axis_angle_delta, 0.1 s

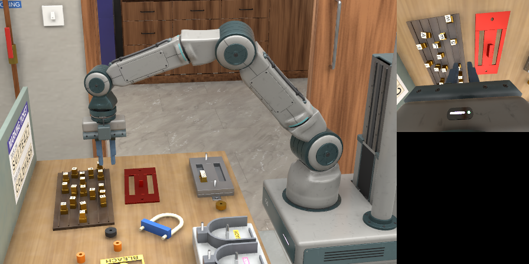R 628 -48 93, -1 0 -100, -100 -1 1, 21. Base. Camera 578 1313 737, -13 -91 -39, -99 14 0

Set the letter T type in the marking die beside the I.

position: 6.7 0.1 -0.2; rotation: -0.09 -0.70 0.71 0.7
